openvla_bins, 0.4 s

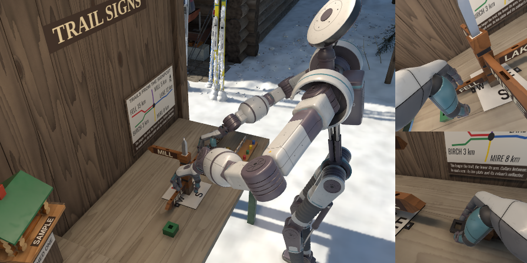R 42 140 2157, -20 97 10, -89 -23 39, 20, tips 22 28 153, 23 83 155, 9 54 84. L -49 269 1748, 2 83 56, 93 18 -31, 63, tips 22 -16 153, 30 -99 155, 6 -99 155. Base. Camera 1347, -3 -83 -56

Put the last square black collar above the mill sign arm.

110 87 92 128 128 128 11 128 128 128 128 128 128 128 128 125 128 128 128 128 128 128 134 128 128 128 128 128 128 128 128 128 128 128 128
